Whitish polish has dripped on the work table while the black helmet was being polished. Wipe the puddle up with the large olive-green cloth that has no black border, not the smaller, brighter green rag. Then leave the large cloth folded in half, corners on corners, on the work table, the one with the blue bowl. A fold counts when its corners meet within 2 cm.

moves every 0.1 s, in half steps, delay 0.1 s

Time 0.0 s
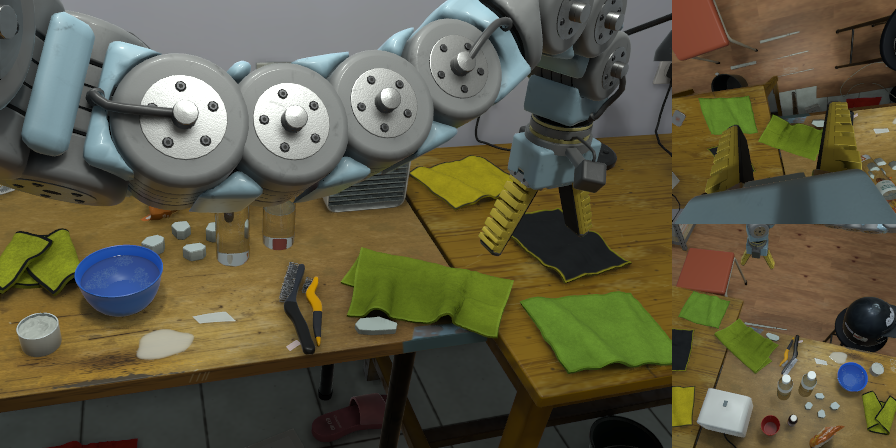C534 R569605409505600498407504463092e525545372

hold
B500498501
B500494505
B500489510
B500483515
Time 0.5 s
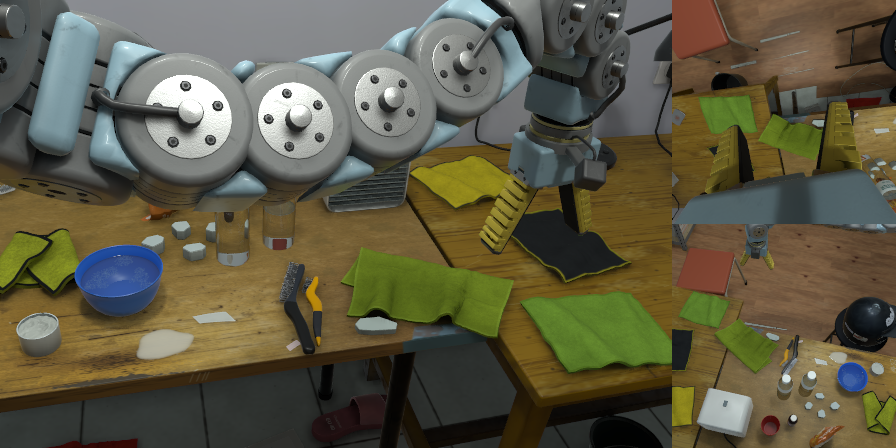C534 R570605410505600498408504462092e525545372

B500477520
B500471524
B499466529
B497461533
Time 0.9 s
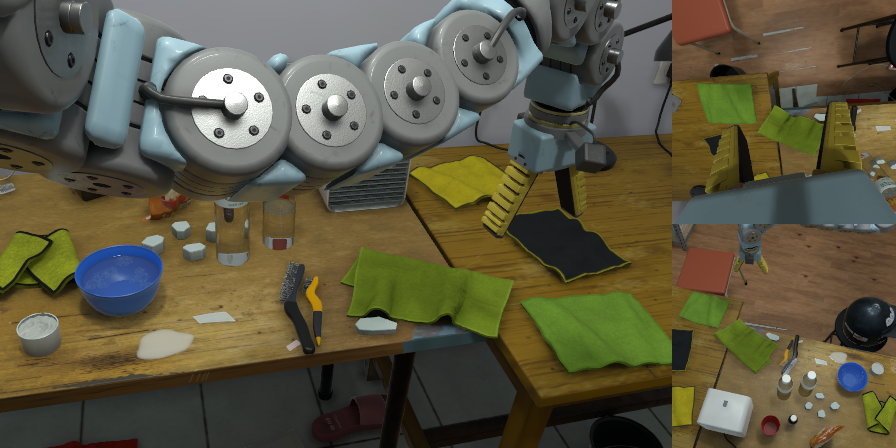C534 R572605420505600498410504456092e529545379

B496455537
B495450540
B493446544
B491443547
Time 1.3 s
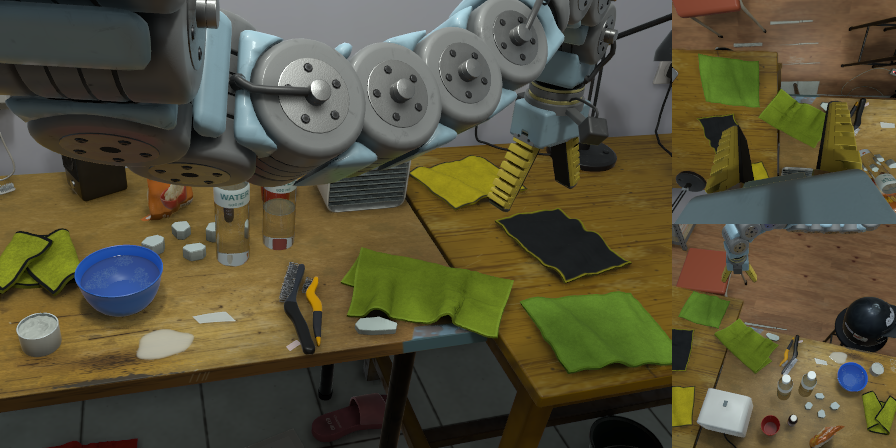C534 R576605437505600499416504445092e538545390

B488440549
B484437551
B481435553
B479434554
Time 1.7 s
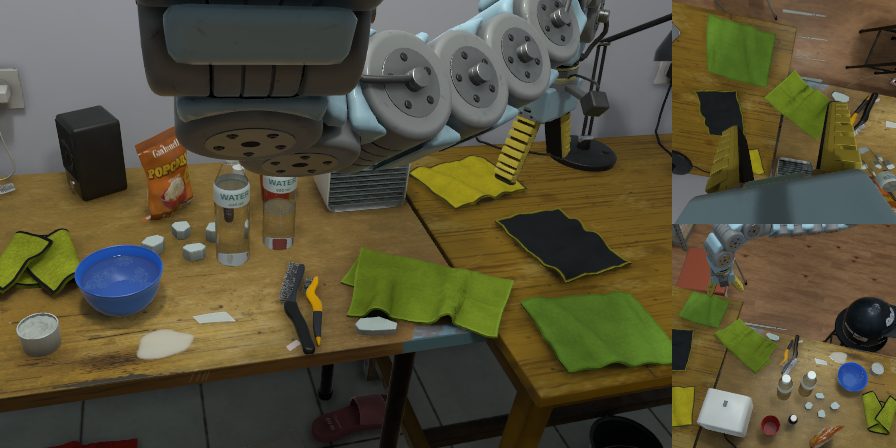C534 R580605456505600500426504433092e549545405

B475434555
B472434555
B470435555
B467438555
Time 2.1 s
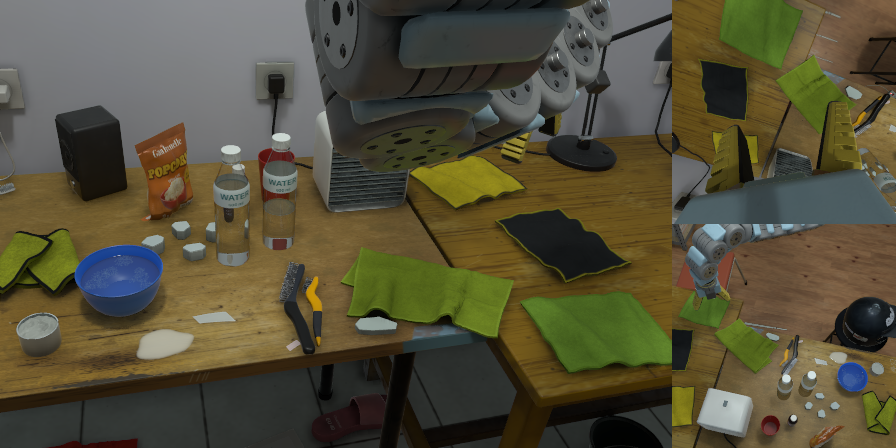C534 R584605474505600501438504422092e562545418

B464441554
B463444552
B463447550
B463452548
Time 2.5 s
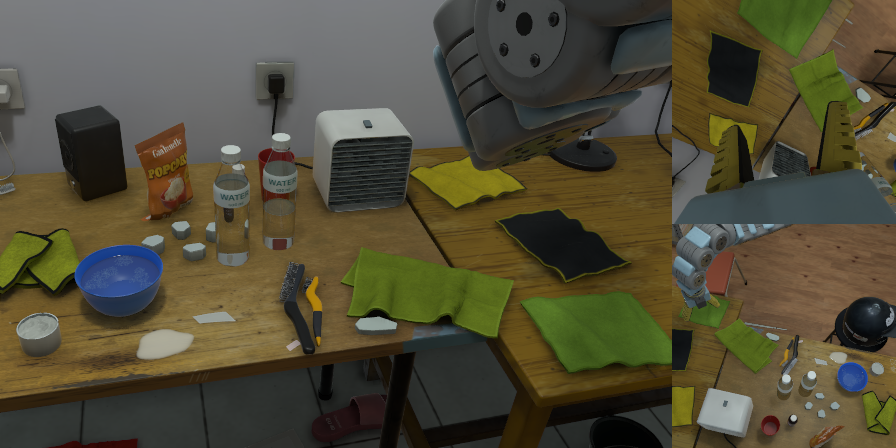C534 R586605486505600501452504412092e574545428

B464457545
B465461543
B467465539
B469470535
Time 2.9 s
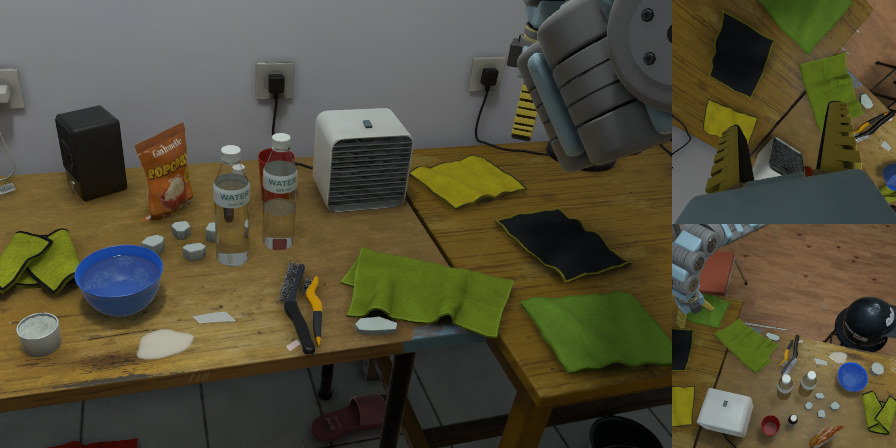C534 R587605493505600502464504407092e583545434

B472475531
B476478528
B480482523
B483487518
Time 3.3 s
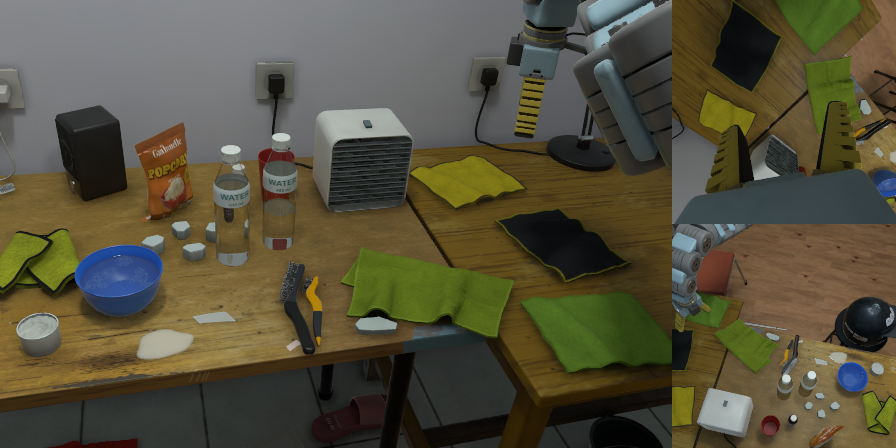C534 R587605495505600503473504404092e589545437

B487491513
B493494508
hold
hold
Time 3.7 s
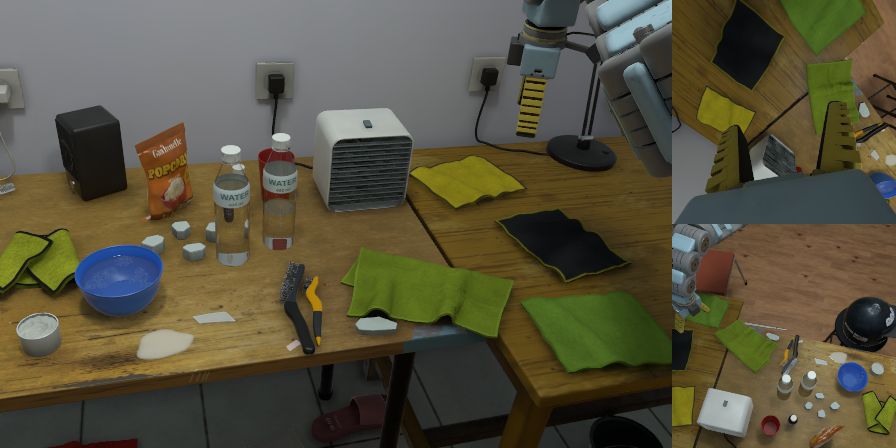C534 R587605496505600503477504403092e591545438

hold
hold
hold
R500504500
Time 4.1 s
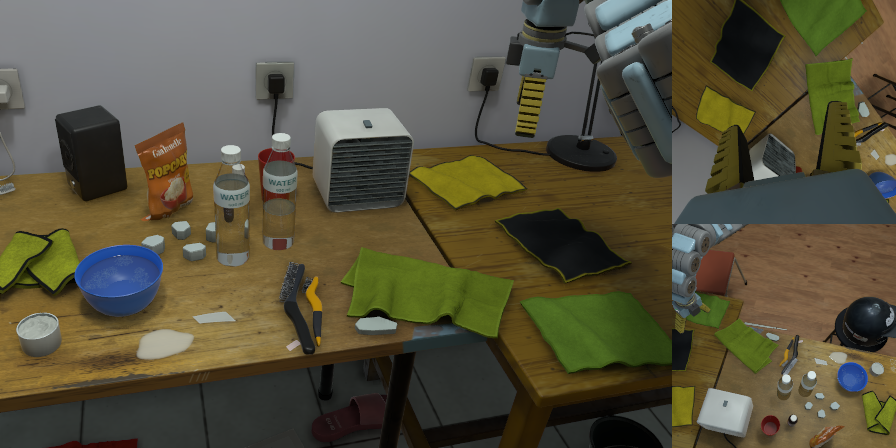C534 R587605496505600503477504403092e591545438

R500516500e500516500
R500532500e500532500
R500544498e500542500
R500548500e500544500
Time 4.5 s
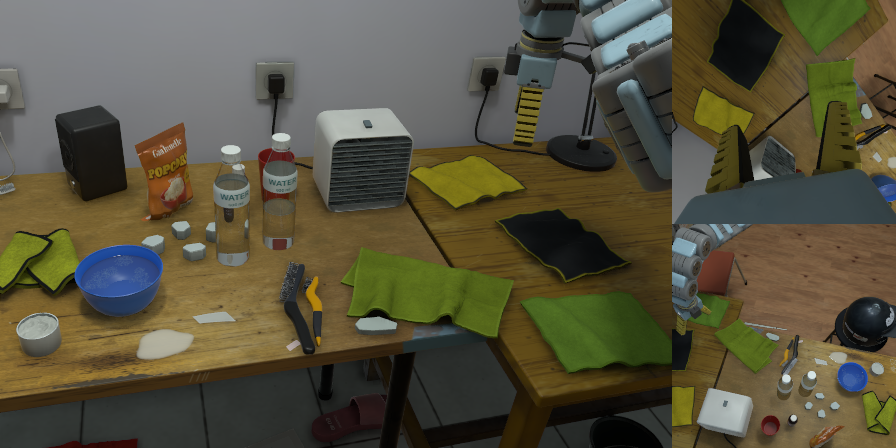C534 R587610496505600503477504403092e591548438

R500542500e500540500
R500536500e500538500
R500538500e500540500
R500532500e500536500
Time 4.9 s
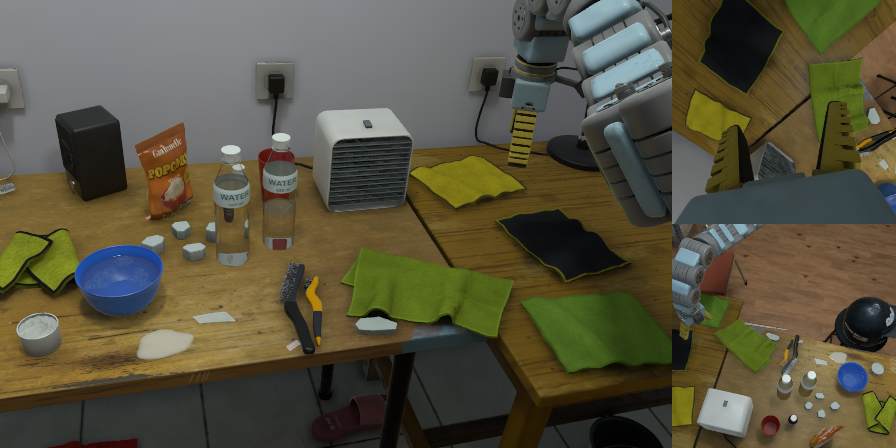C534 R587619496505600503477504403092e591557438

R500516500e502522500
hold
hold
R500502500
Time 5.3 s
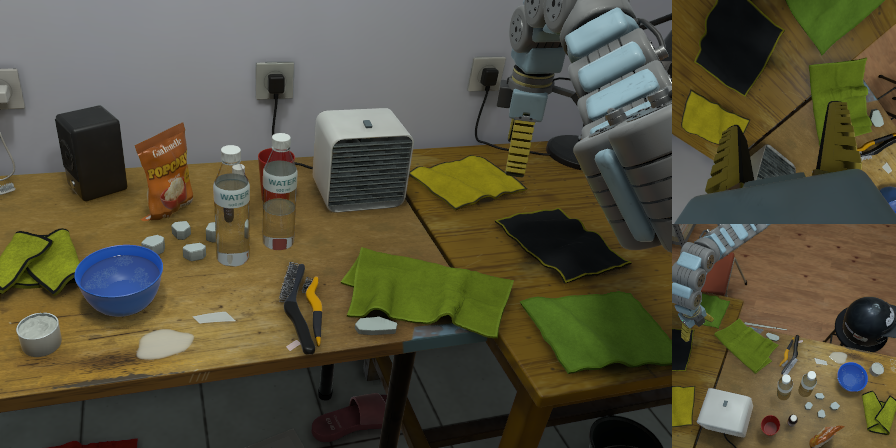C534 R587622496505600503477504403092e592563438

hold
hold
R496504496502504500500
R489508489502512500493e514514491
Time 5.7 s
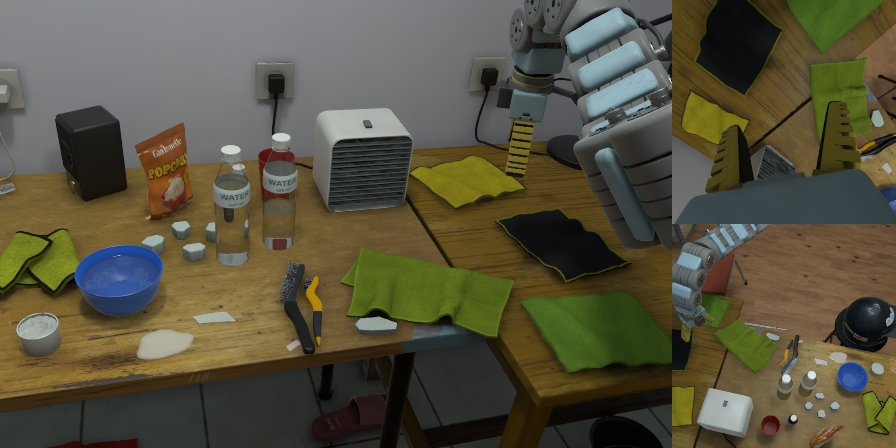C534 R587623496505600503476504403092e591563438

R481516477504522502500e531526480
R472526465506534504485e543540474
R457536450508544506500e540542464
R449544443510554507491
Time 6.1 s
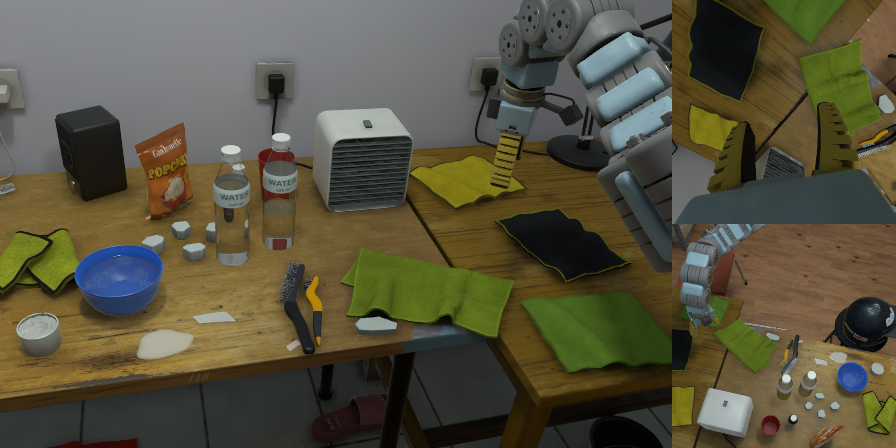C534 R582627490505600506457508410077e597568434

R447548437512558507500
R447548437511558509491
R445550437511558511500e506558456
R445550439511560513491e496562456
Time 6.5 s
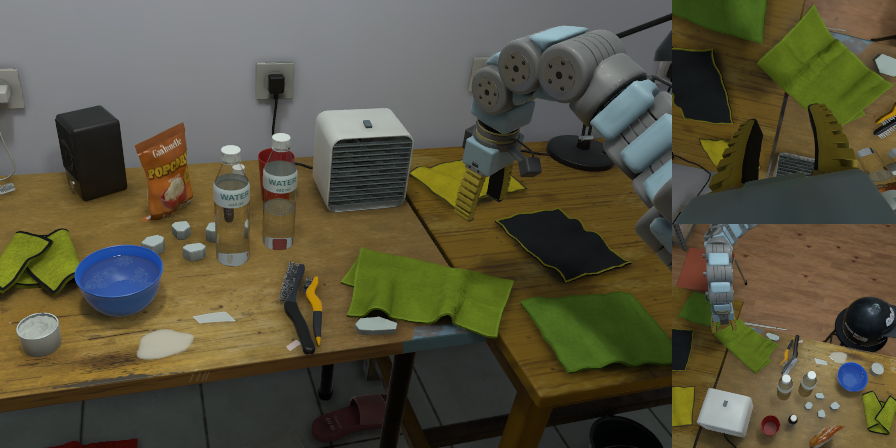C534 R570637476504599514423512438061e602577424

R445554439511560513500
R445558441511558513493e490542454
R449562443511552513500e490540454
R457566448509548514496e484548457
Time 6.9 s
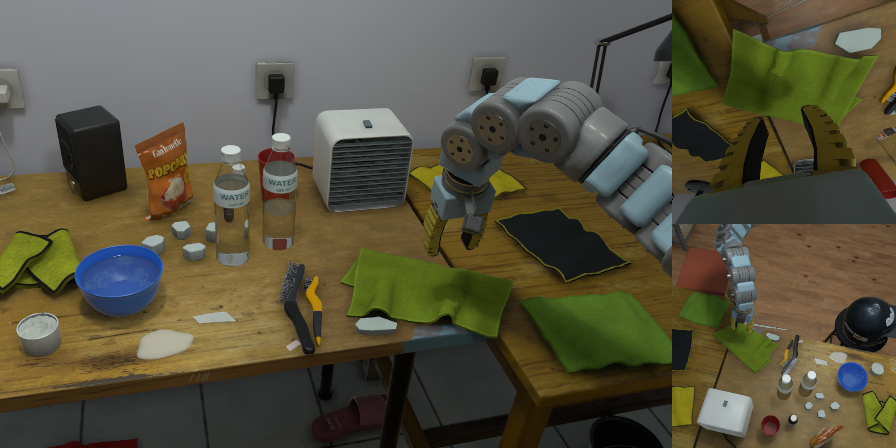C534 R558649463503598521403508478047e600588414

R464564458507540512500e482550459
R472560467507530510500e482544467
R483546481504518506500
R493532490
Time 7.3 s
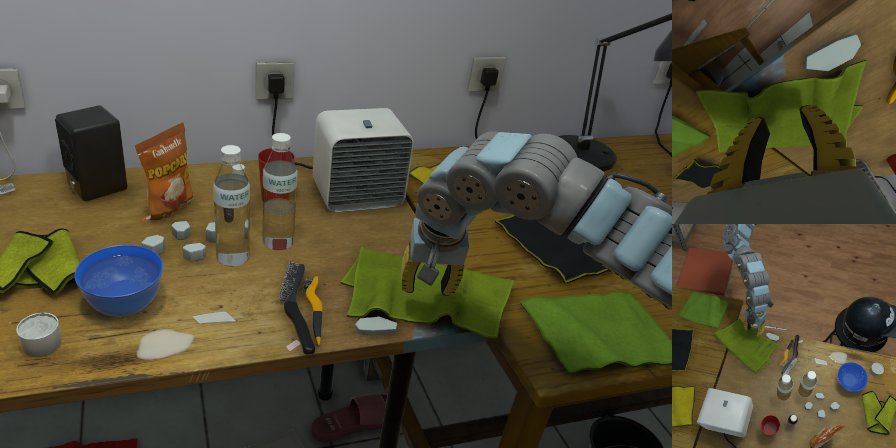C534 R551663454502597525400501506044e596598405

R498516500
R500508500500500500500
hold
hold
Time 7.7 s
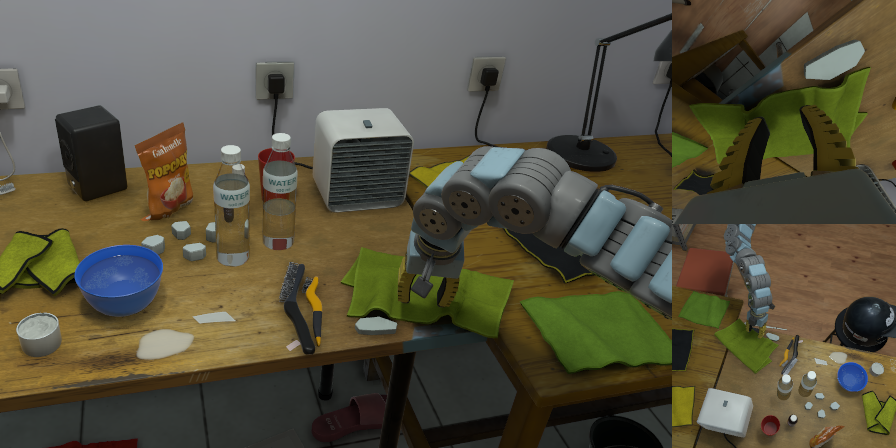C534 R550666453502597525400500507044e595601404

hold
R502502500
R504506498
R504510498
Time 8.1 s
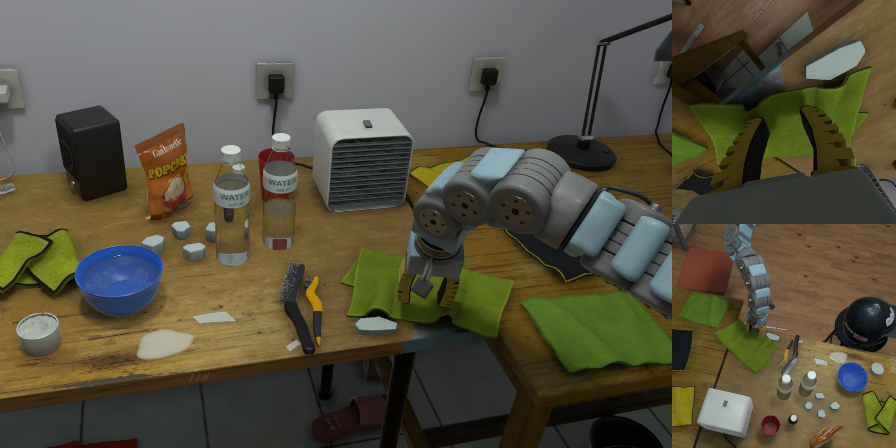C534 R550667453502597526400500507044e595601403

R504510498
R504508498
R502510498
R500512498
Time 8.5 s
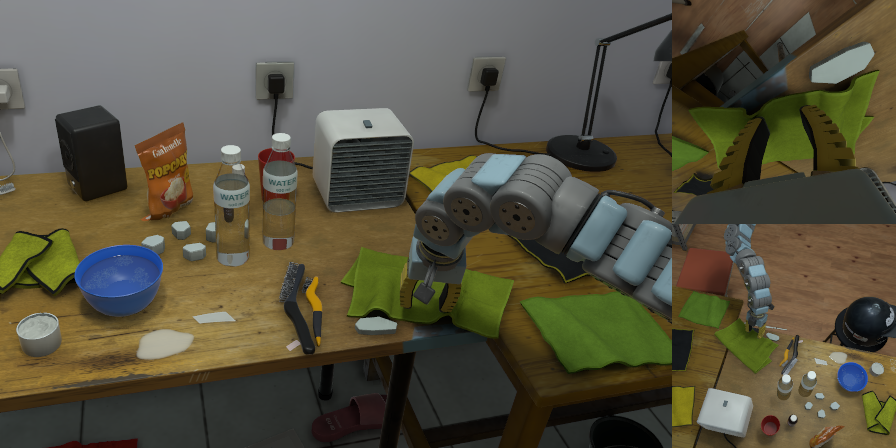C534 R551669453502597525400500507044e596602403

R500510500
R500510500
R498510500
R498512498
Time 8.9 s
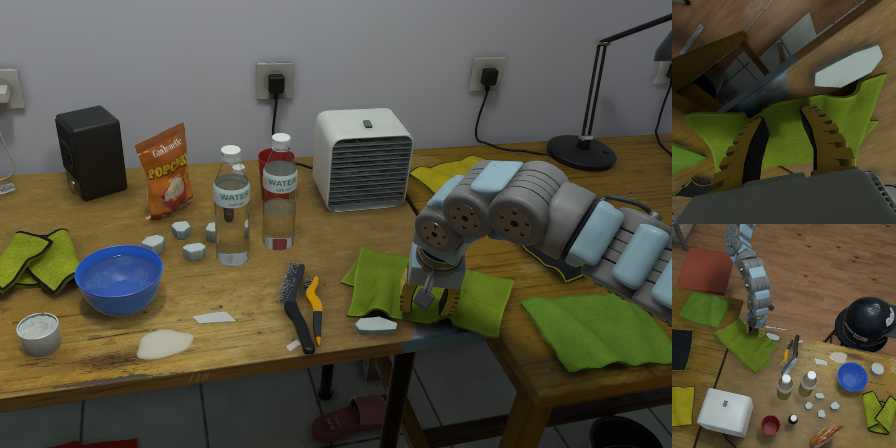C534 R551672453502597525400500507044e596603402

R500512500
R502510500
R500510500
R500512498
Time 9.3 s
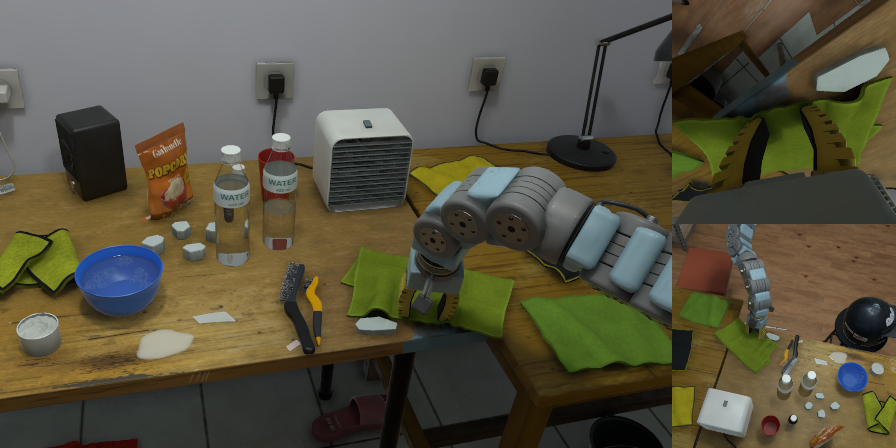C534 R551674453502597526400500507044e595605402

R500512498500500500497
R500500500500500500508
R502500498500500500490
R502502498500500500490
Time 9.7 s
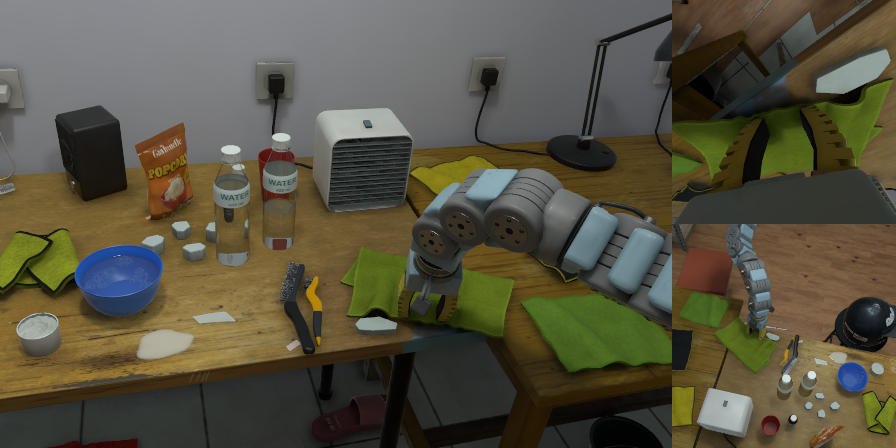C534 R551674453502597526400500507044e595605402

R500502500500500500490
R500502502500500500508
hold
hold
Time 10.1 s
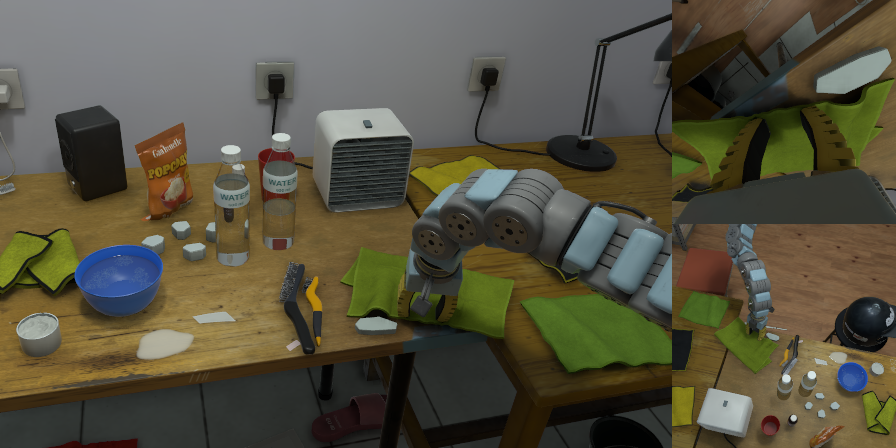C534 R551674453502597526400500507043e595605402

R502502500500500500490
R502502502500500502490
R502502504500500502490
R500502506500500500490
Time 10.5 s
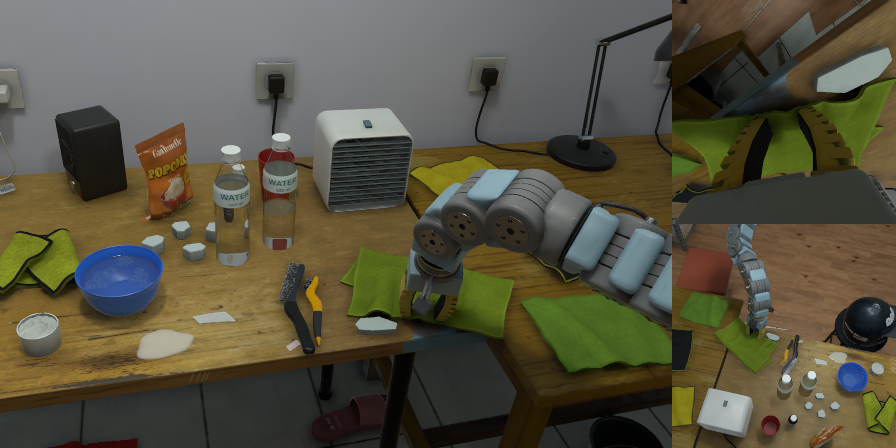C534 R551675453501597526400500507035e595605402

R500502506500500500490
R500502506500500500490
R500502506500500500490
R498500506500500500491
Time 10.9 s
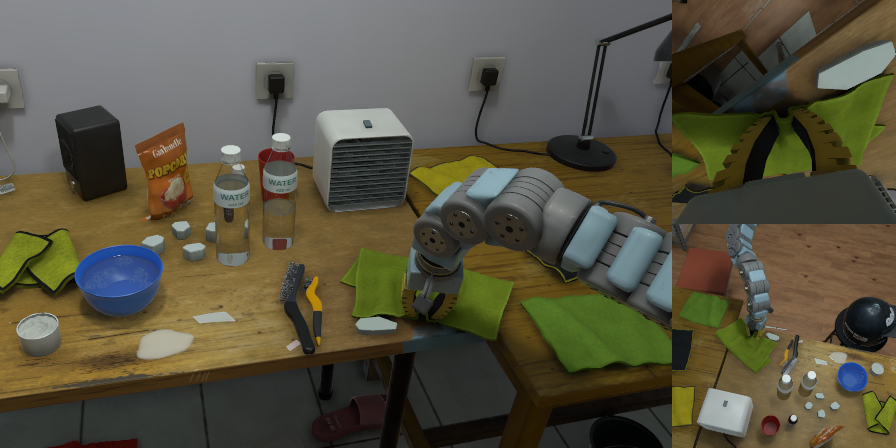C534 R551675454501597526400500507017e595605402

R500496506500500500491
R500494506500500500494
R500494504502500500495
hold
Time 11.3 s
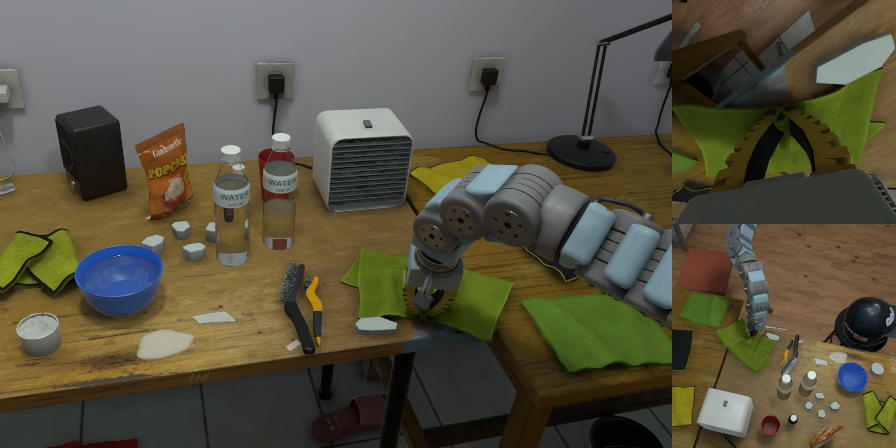C534 R551674456501597525400500507004e594605403

hold
hold
R500498502496504500500
R500494504492506502500
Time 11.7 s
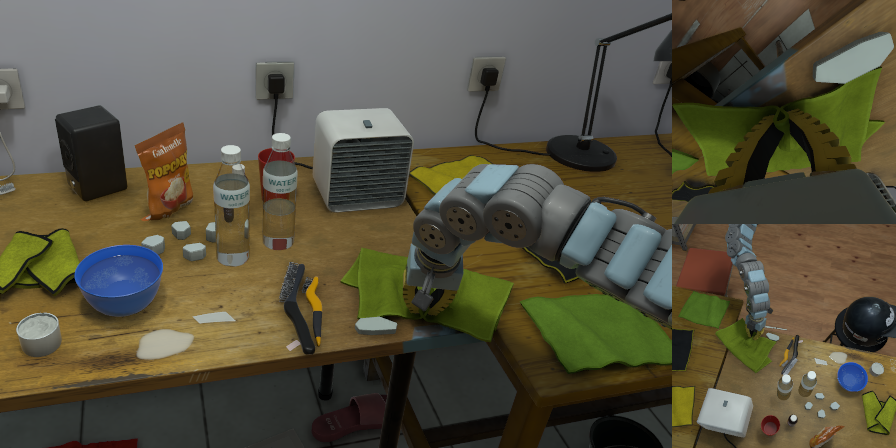C534 R551674456502597526400500507004e595605403

R498488508488510505500
R500486508484516505500
R501482512480520507500
R499478514478522507500
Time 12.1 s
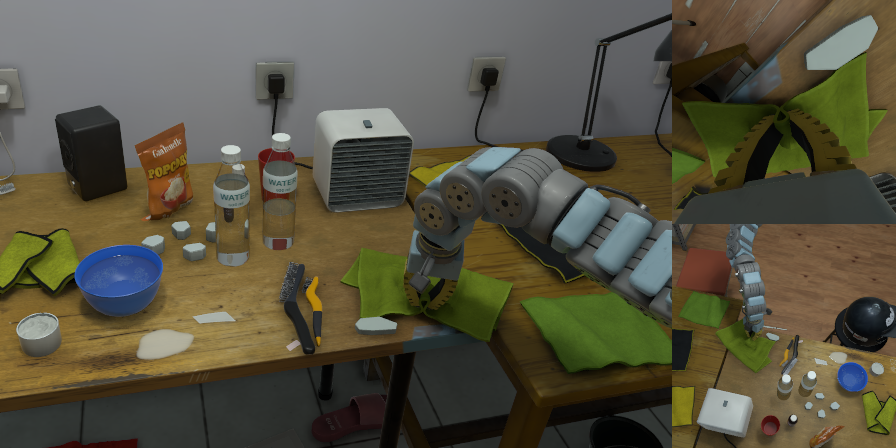C534 R552671457500599516402498517004e593603407

R501474516476524507500
R499476514474524507500
R499476516474524507500
R499476516476524507500
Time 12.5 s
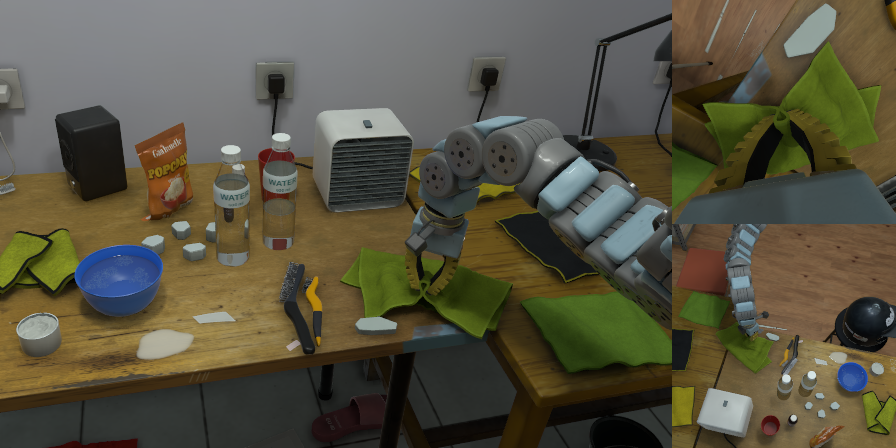C534 R551666460495600498406496535004e589599415

R501476516476524507500e490470545
R499474512476522509500e492462542
R497468514479524511500
R497466514481526513500
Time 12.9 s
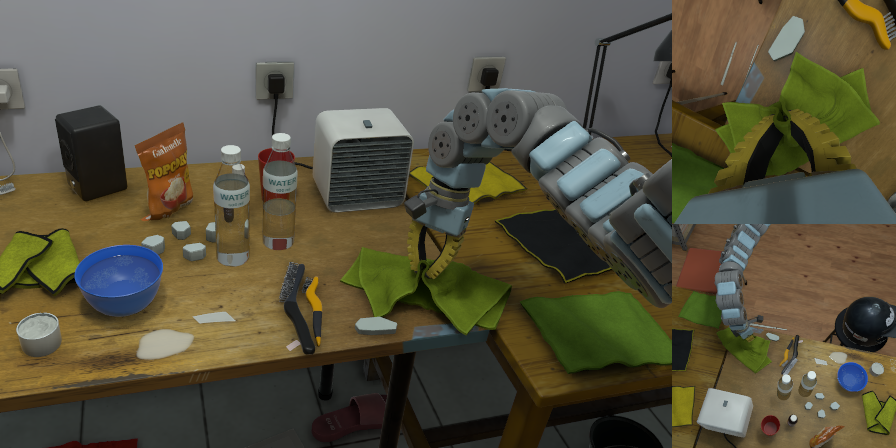C534 R551660464486597482415498552004e587593425

R497464514485526515500
R495460514487526515500
R497460512485528517500
R497458512485528517500
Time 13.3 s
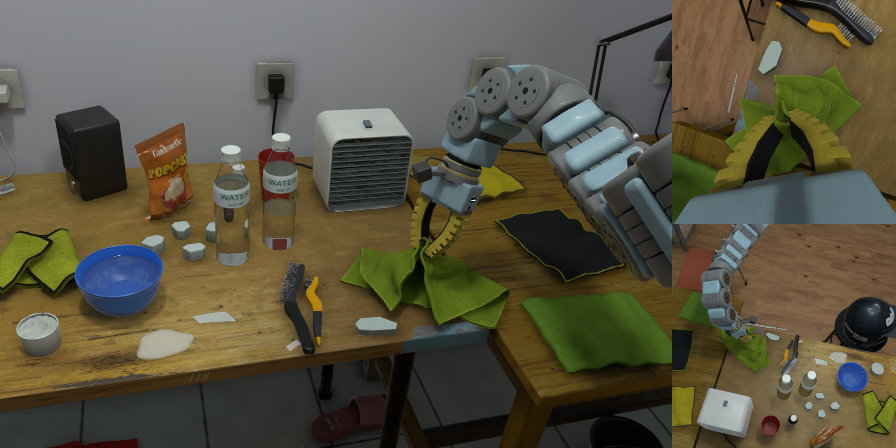C534 R550652467471592475428496569003e590588431

R495458514487526517500
R493458514487526519500
R495458514487528519500
R497458512487528517500e526480501
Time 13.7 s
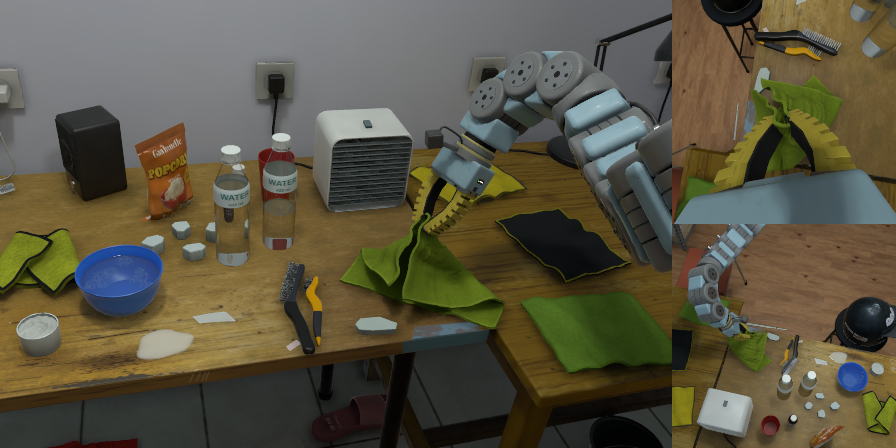C534 R549642470454585473444496583003e597585434

R495458512487528519500e528482497
R493454512487528519500e530488492
R495452510489528517500e536498490
R486444507491528516500e537498482
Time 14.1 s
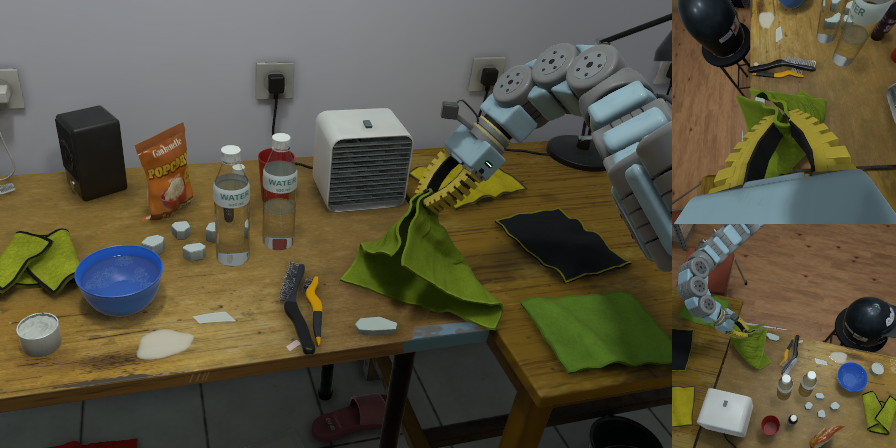C534 R548632473438575477464498593003e603582433

R480434505495530516500e543500476
R476424501497530516500
R472418495497530518500
R470416494497532516500
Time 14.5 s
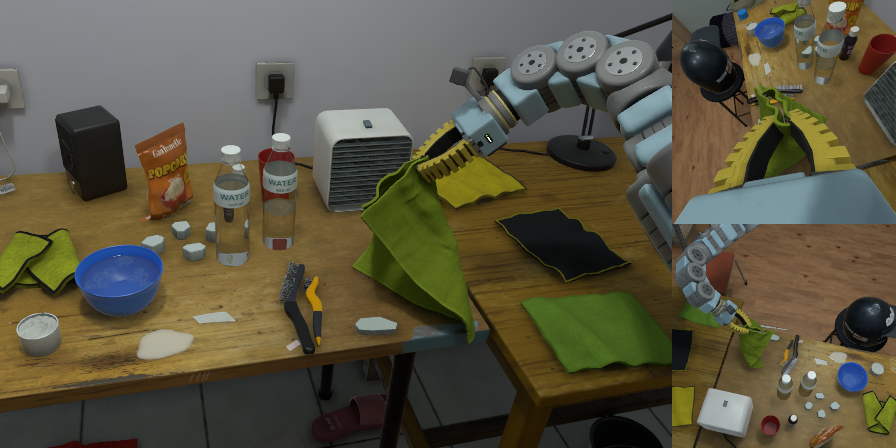C534 R543617474426567490486499599003e612581429

R472424493499528514500
R476438493499522514500
R484456495499516512500
R490472499500512508500
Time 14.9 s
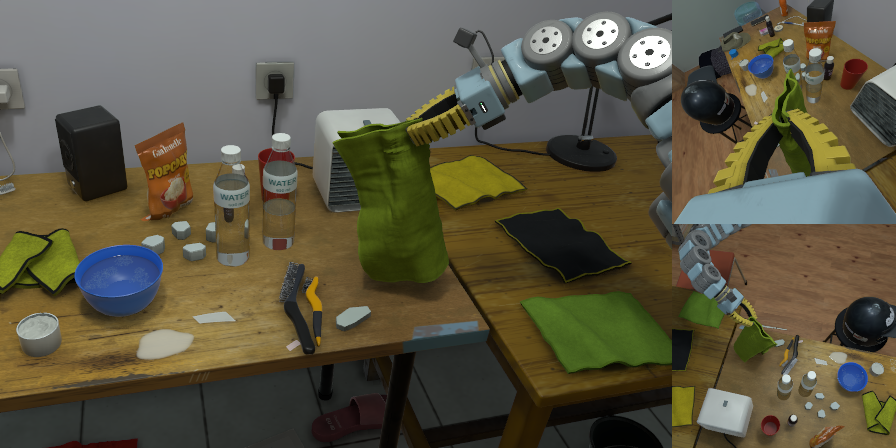C534 R538602472420559504505500600003e619577423

R494486500
Re494526502
hold
hold
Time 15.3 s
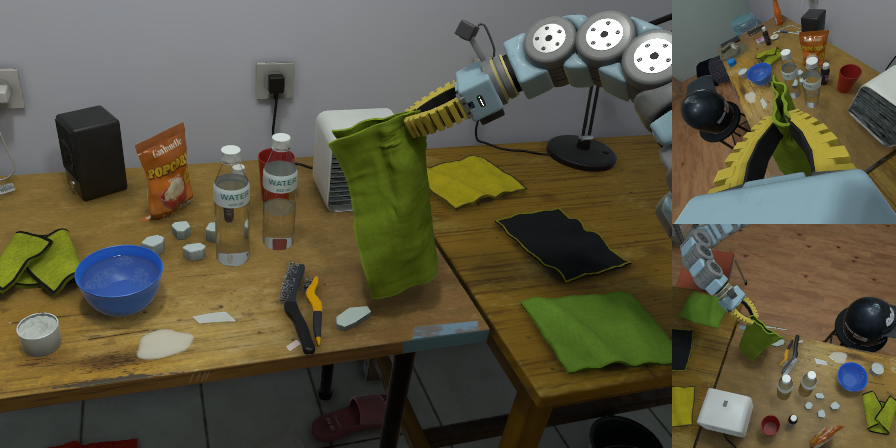C534 R537599472418557508509500600003e620579421

R500502498
hold
hold
hold
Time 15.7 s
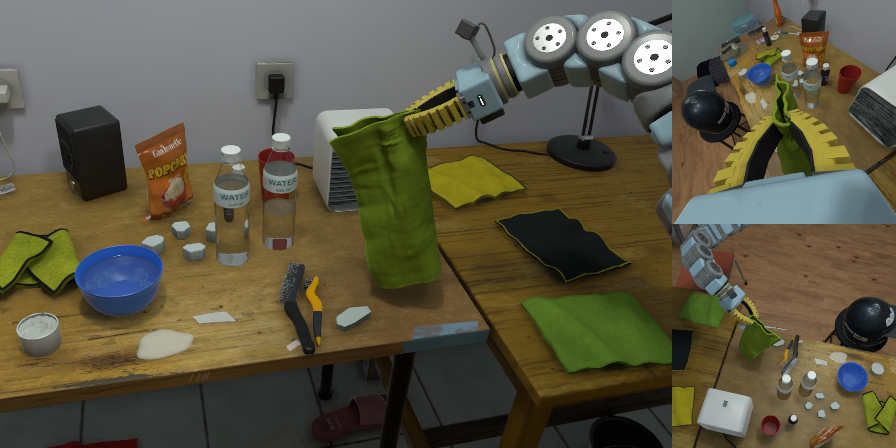C534 R537599472418557507509500600003e619579422

hold
hold
R490498495
R477498485
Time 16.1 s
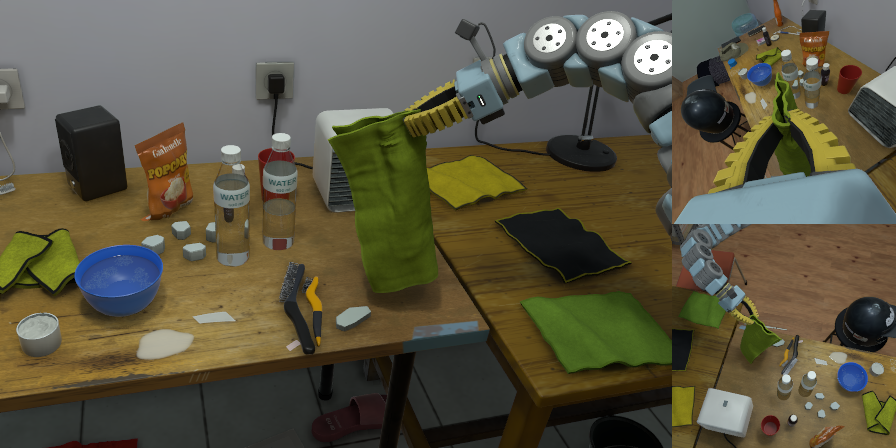C534 R536599472418557507509500600003e619579422

R458498470
R442496459
R425496450e465506488
R417494444e455514488
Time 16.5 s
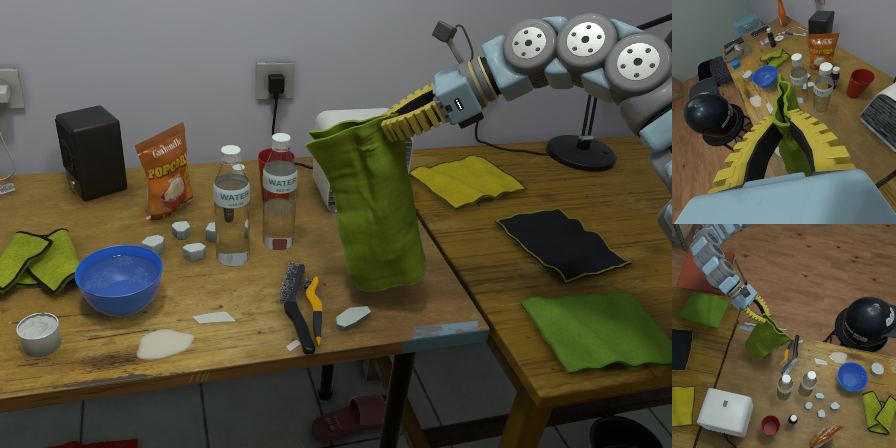C534 R526598465419558508509500600003e616579420

R413494438
R415494440
R415496438
R418500434e443514489
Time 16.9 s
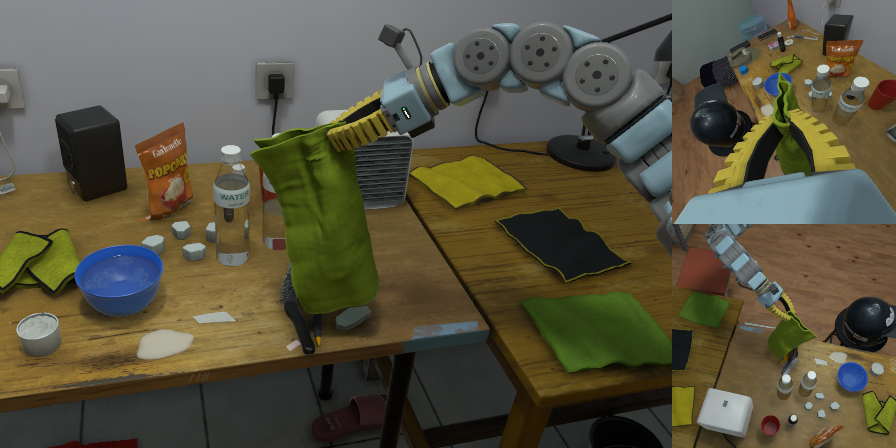C534 R506597451419558507509500600003e606580418

R422502430500496502500
R426504426
R430508424500496500500
R434512419500492500500
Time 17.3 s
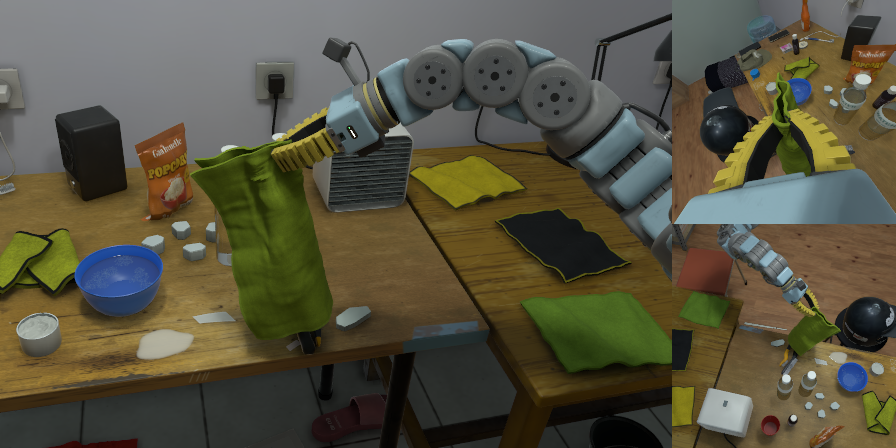C534 R489598435418557506507500600003e594582415

R440514425e457504482
R446514433498494500500e453518478
R449520437e442544467
R447534439500496502500e442556457
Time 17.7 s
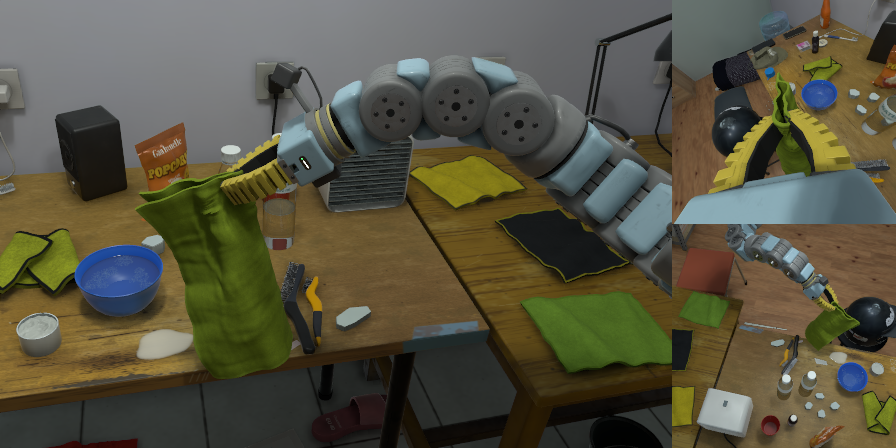C534 R476601419418557502502500600003e583584411

R453554444e447564447
R458570458e451574434
R466586468e456580424
R473596477e464580418
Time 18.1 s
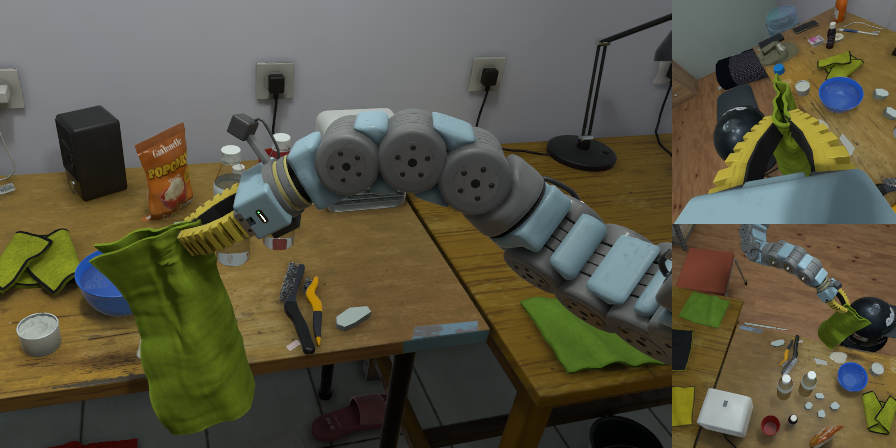C534 R466614408418557500501500600003e571599399

R477598487502504500500e470570417
R484604495502506500500e474562421
R490606501500508498500e485552437
R492608504500508498500
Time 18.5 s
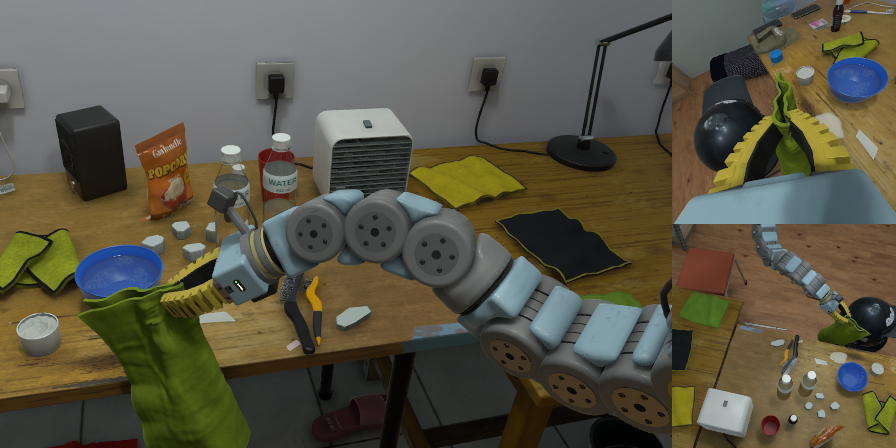C534 R461636405418557502503500600003e564614382

R491598515502508500500
R491590526502508500500
R490576537
R489560551502504500500
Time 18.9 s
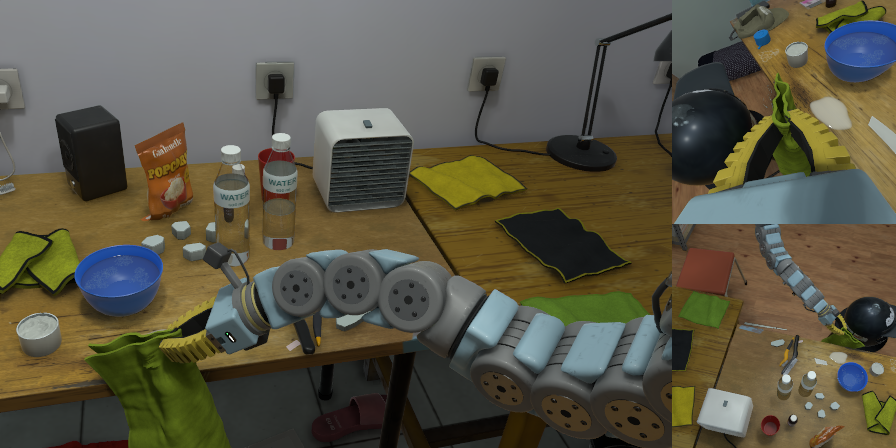C534 R458658409418557506507501600003e562622377

R487548565
R486540571
R490532571
R494522572
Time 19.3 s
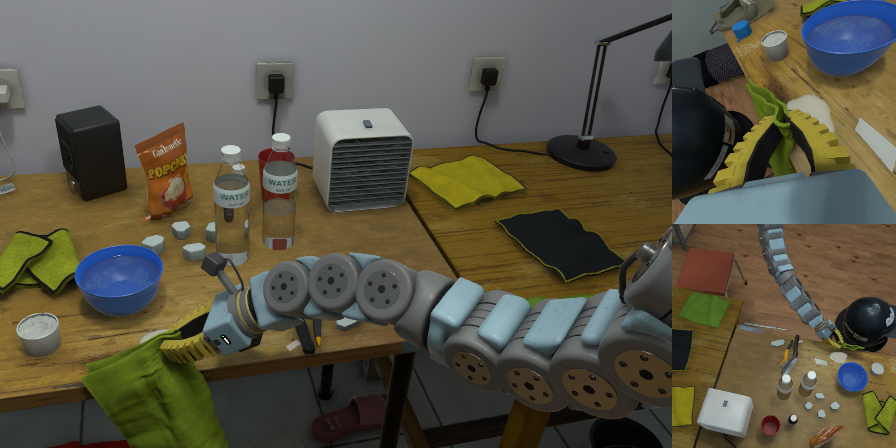C534 R455668421418557506508500600003e556623384

R500518568
R499510556
R500506542
R503504528
